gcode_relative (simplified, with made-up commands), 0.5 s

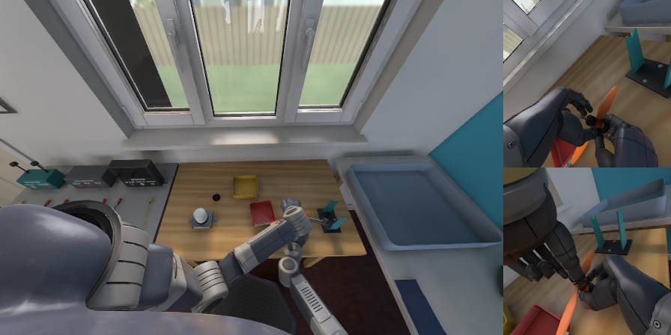R 434 -75 41, 72 45 -53, 53 -85 0, 4, tips 15 33 124, 16 59 125, 7 45 63, -10 43 56, -22 42 51. L 441 -68 86, 0 -1 -100, -100 -8 0, 28, tips 15 -25 124, 24 -68 125, 6 -68 125, -10 -40 66, -21 -40 59. Base. Camera 105 20 786, 61 17 -78, 27 -96 0

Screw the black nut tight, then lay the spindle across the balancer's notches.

T1 G91 G1 X0.1 Y-0.4 Z-0.1 A0.0 B0.0 C0.0 S0.0
T2 G91 G1 X0.5 Y-0.6 Z-0.8 A0.1 B0.0 C60.9 S27.8
T2 M100 (little) 0.5 1.1 1.4
